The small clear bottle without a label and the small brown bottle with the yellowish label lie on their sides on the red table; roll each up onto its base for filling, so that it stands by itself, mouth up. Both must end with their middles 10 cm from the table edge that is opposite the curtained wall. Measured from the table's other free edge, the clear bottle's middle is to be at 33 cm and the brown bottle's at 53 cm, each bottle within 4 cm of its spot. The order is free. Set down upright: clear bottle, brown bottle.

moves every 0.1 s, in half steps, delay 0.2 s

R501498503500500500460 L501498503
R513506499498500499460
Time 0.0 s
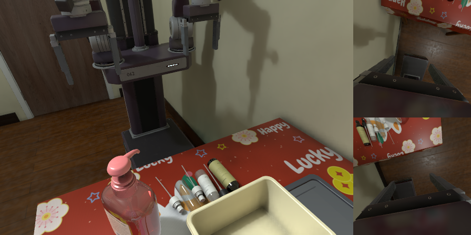C533 R443552377500600500409500458110e428500436 L518558441500600500409500458110e505482503

R532516495494500498460
R557530491491500496470
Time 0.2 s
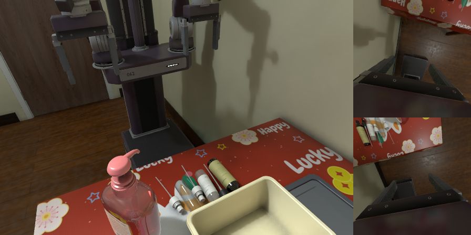C533 R443552377500600500409500458086e428500436 L518558442500600500409500458110e505482503

R580542487486500493500
R593550481480500491500
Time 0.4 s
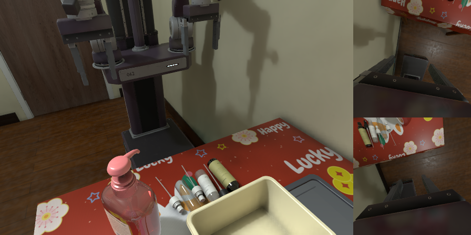C533 R446554376501600499409500458062e429499437 L518558442500600500409500458110e505482503

R597550479476498489500
R598550480475498487500
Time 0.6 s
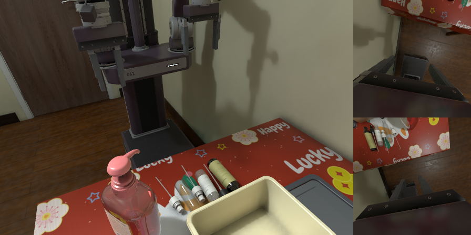C533 R456560374503600492409500458041e431499438 L518558442500600500409500458110e505482503

R597552479475500487500
R597552479473500486500
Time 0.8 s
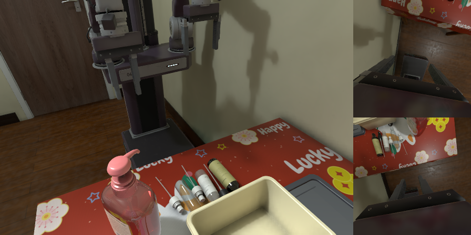C533 R466565372507599484410500457041e435498440 L518558442500600500409500458110e505482503

R596552476473498486500
R596550476473498486500
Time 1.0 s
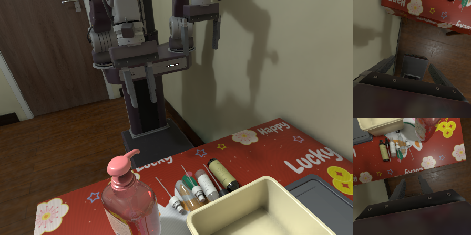C533 R477571369511596476409499458041e438499441 L518558442500600500409500458110e505482503

R595552478473498486500
R594552477473498486500
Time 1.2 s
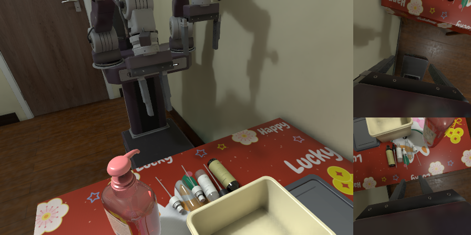C533 R484575367514594469410499457041e442500442 L518558442500600500409500458110e505482503

R594554477476500486500
R590554475479500488500
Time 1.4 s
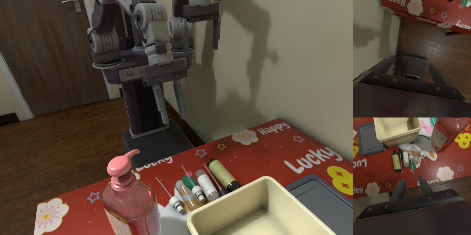C533 R496582364519589459410499457041e446503442 L518558442500600500409500458110e505482503

R583556475482498490500
R565548476486498493500
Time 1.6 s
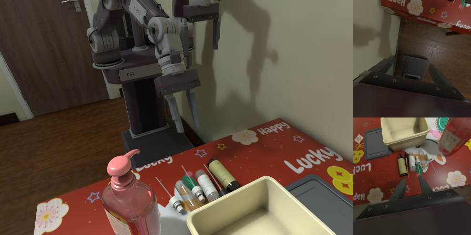C533 R504587362522586454410500457041e451507441 L518558442500600500409500458110e505482503

R541534482
R520518489
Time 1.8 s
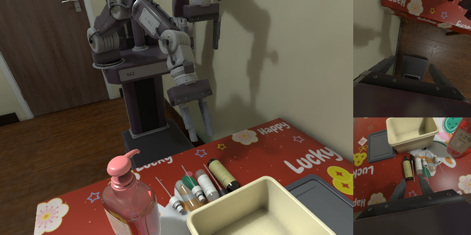C533 R514594359525582448410500456041e456514439 L518558442500600500409500458110e505482503

R505508496
R500502500498500499500
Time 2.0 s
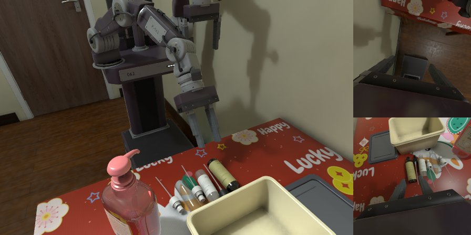C533 R518597358526581447410500456041e459519438 L518558442500600500409500458110e505482503

hold
hold
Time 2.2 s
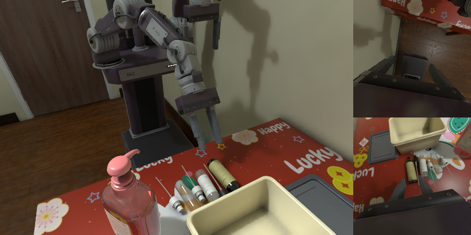C533 R518598357526580446410500456041e460521438 L518558442500600500409500458110e505482504

hold
hold
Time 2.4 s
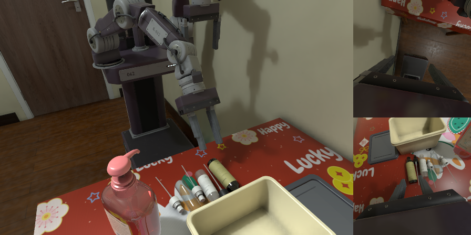C533 R518598357526580446410500456041e460521438 L518558442500600500409500458110e505482503

hold
R497496501
hold
R498496503
hold
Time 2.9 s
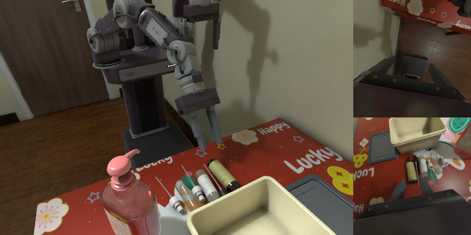C533 R518598357526580446410500456041e460521438 L518558442500600500409500458110e505482503

R499498502
hold
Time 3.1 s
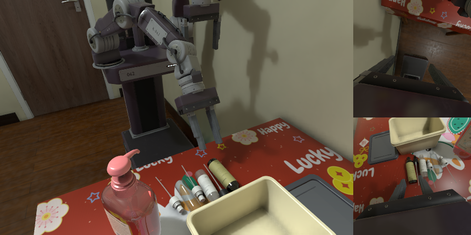C533 R518598357526580446410500456041e460520438 L518558442500600500409500458110e505482503

R502506497
R508516488
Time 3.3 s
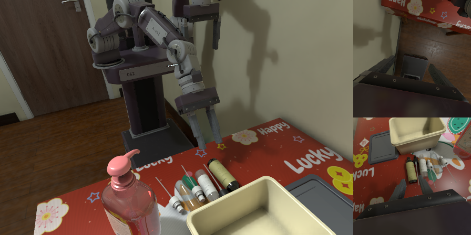C533 R518598357526580446410500456041e460520438 L518558442500600500409500458110e505482503

R510530482
R511542481498502499500
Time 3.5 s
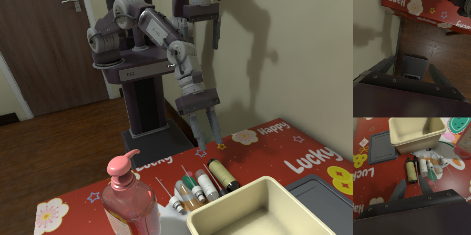C533 R518598357526580446410500456041e460521437 L518558442500600500409500458110e505482503

R509546484
R505542493
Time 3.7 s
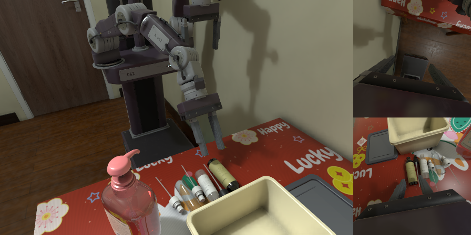C533 R520601355526580446410500457041e461526436 L518558442500600500409500458110e505482503

R501532498
R499524502
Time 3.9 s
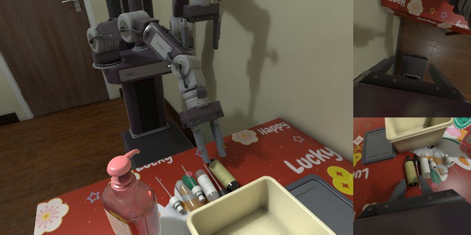C533 R521608353526580446410500457041e462531435 L518558441500600500409500458110e505482503

R499516502
R499510502
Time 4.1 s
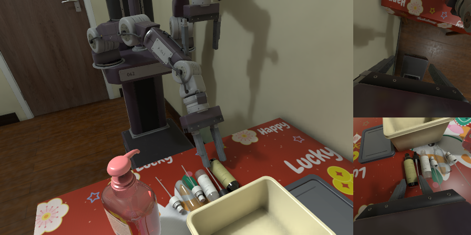C533 R521611353526580445410500457041e463534434 L518558442500600500409500458110e505482504

R499506502
R499502502
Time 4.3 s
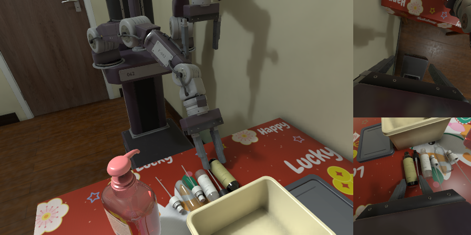C533 R521613353526580445410500457041e463535434 L518558442500600500409500458110e505482504

hold
R499498502500500500489
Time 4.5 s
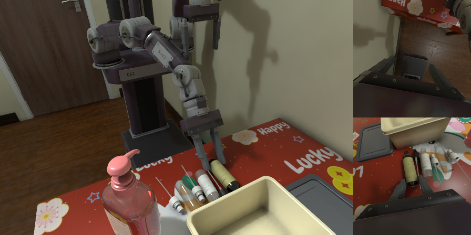C533 R521614353526580445410500457041e463536434 L518558442500600500409500458110e505482503

hold
hold
hold
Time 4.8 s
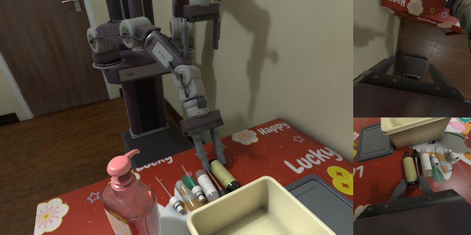C533 R521614353526580445410500457041e463536434 L518558442500600500409500458110e505482503

hold
R499498502500500500495
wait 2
R499494502
R499486502 L501498498500500500460
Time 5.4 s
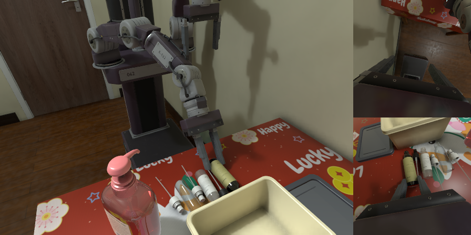C533 R521614353526580445410500457035e463536434 L518558442500600500409500458110e505482503

R495466507496500499500 L513488492494502501460
R492448509490500500500 L525476478489502505460
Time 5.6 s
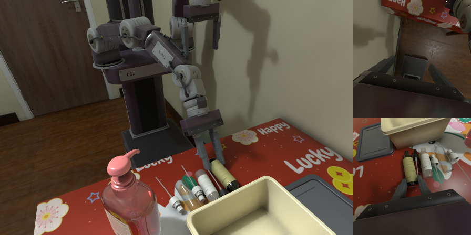C533 R521613353526580445410500457035e463536434 L518558442500600500409500458110e505482503

R490446510486500500500 L531470448482504509464
R489458509481500499500 L527474419473508511500
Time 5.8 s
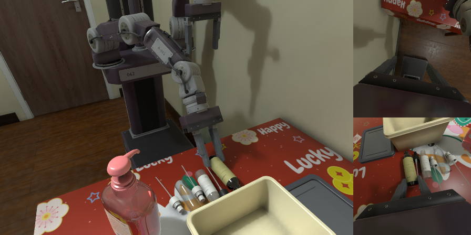C533 R521611353526579444410500457035e463533434 L519557441500600499409499459095e505482503

R490470508480498501500 L516482402469510513500
R492474509481498499500 L505488401467508513500
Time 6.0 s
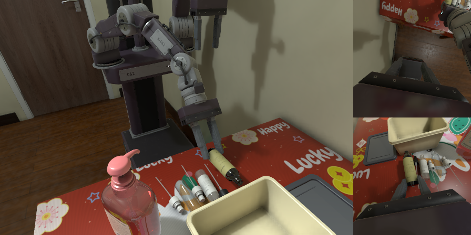C533 R519604354526575439410497457035e462526436 L523553434495599491408492461059e507483502

R492476509483500500500 L498492404467508513500
R490476510483500500500 L491494407467508513500
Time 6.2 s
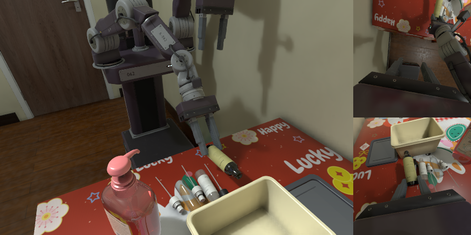C533 R519601355527570434410494457035e461522438 L525552423489598481408483466059e509485498

R490474510481498499500 L487498409465508515500
R490474510477498499500 L485500409465508515500
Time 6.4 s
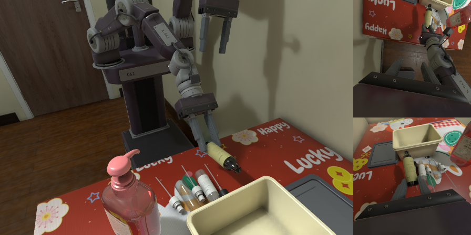C533 R518599356527566430410491457035e461519440 L524551413484594470408475471059e512487494

R487468513471498497500 L483502408465508515500
R485462514466498496500 L481506407465508515500
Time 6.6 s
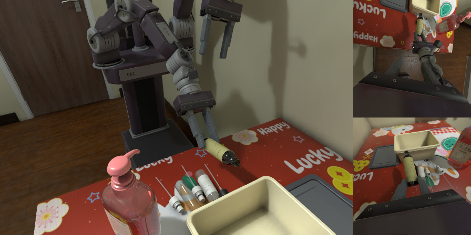C533 R517597357528563427410489457035e461516442 L523551406479590463408469475059e514489491

R488460518463496497500 L479510403465508515500
R486460520462496498500 L476514401467508513500
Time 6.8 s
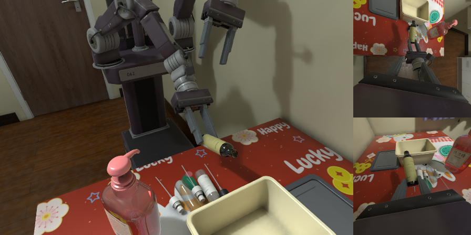C533 R515593358529552420411484458035e461514444 L522552394472583451410460484059e516491487

R484460520462498498500 L471522405473506511500
R481460521461498497500 L468528415478504507500
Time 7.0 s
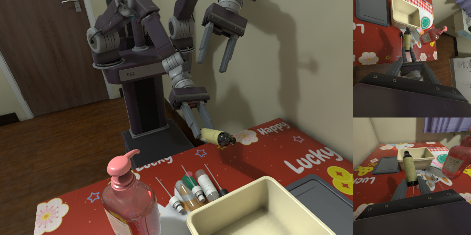C533 R514589360531541414411480458035e461513445 L520553384466575443412454492059e518495483

R480460522461498497500 L474526439487502505500
R477460526461498497500 L482520463
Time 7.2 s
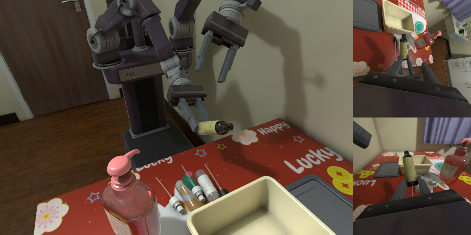C533 R513585362532529410412475460035e462512447 L517556374463569438413450497059e519500477

R477458530462498498500 L489510485
R477460530465498498500
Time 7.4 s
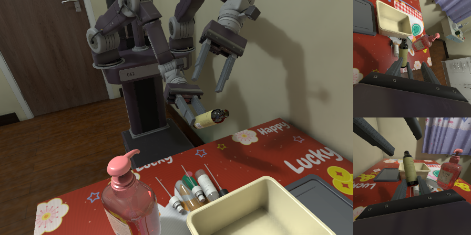C533 R511582364533520408412472462035e463513447 L515558369461566436414449500059e519505472

R479468524472500498500
R483478518481500499500
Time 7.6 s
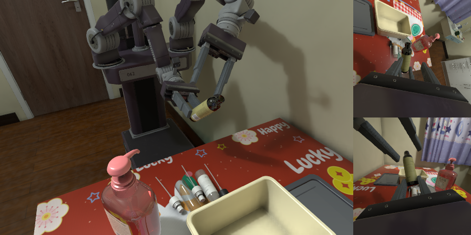C533 R508577368535505406412467466035e465515447 L514559367461566436414449500059e519507471

R489488509490502500500
hold
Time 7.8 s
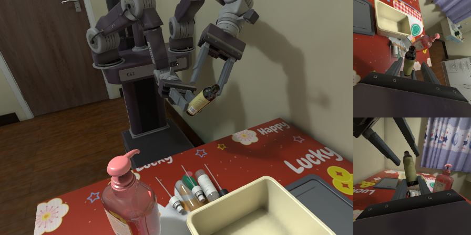C533 R507575370536498407412465467035e465516447 L514559367461566436414449500059e519507471

hold
hold
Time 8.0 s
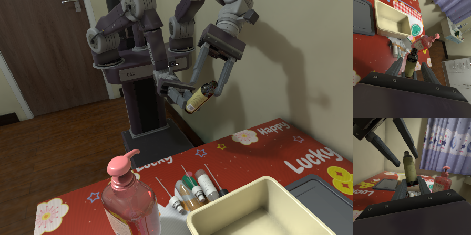C533 R506573371535494407412464469035e466517447 L514559367461566435414449500059e519507471

hold
hold
L498496503
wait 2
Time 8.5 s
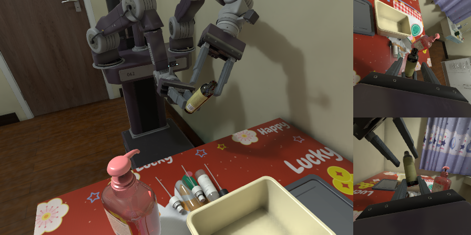C533 R506573371535494406412464470035e466517447 L514559367461566435414449500059e519507471

hold
L487516484500502500492
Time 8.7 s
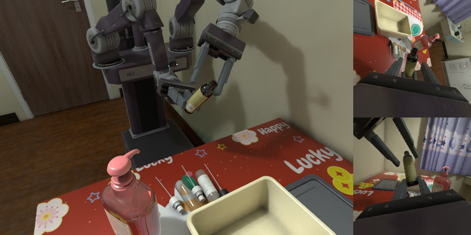C533 R506573371535494406412464470035e466517447 L514559367461566435414449500059e519506471

L480532469
L482534470
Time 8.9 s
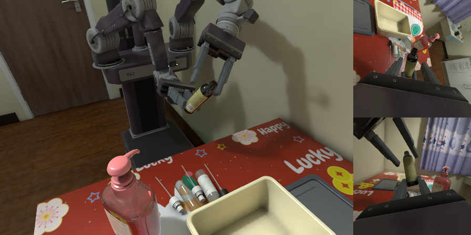C533 R506573371535494406412464470035e466517447 L514559367461566435414449500059e519506471

L487518484
L493504495
